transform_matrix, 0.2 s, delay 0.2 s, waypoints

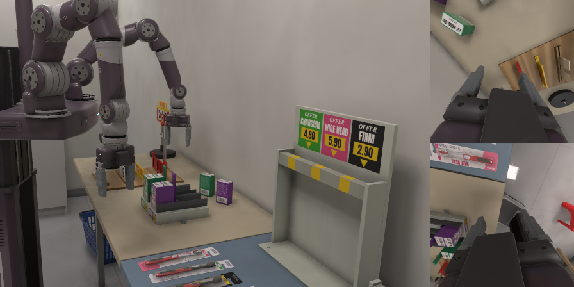R 280 -320 196, 0 1 -100, -74 -67 0, 79. L 442 283 199, 1 0 -100, -96 28 0, 79. Base. Camera 472 -1411 570, 8 97 -21, 100 -7 3
right matrix: 0.672 -0.741 -0.003 0.280 -0.741 -0.672 0.011 -0.320 -0.010 -0.005 -1.000 0.196; gripper: 0.079
left matrix: -0.282 -0.959 0.006 0.442 -0.959 0.282 0.003 0.283 -0.004 -0.005 -1.000 0.199; gripper: 0.079
base: 0.000 0.000 0.000

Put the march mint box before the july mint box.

right matrix: 0.672 -0.741 -0.003 0.280 -0.741 -0.672 0.010 -0.319 -0.009 -0.005 -1.000 0.197
left matrix: -0.281 -0.960 0.010 0.442 -0.960 0.281 -0.001 0.284 -0.002 -0.010 -1.000 0.198
base: 0.002 0.016 -0.091
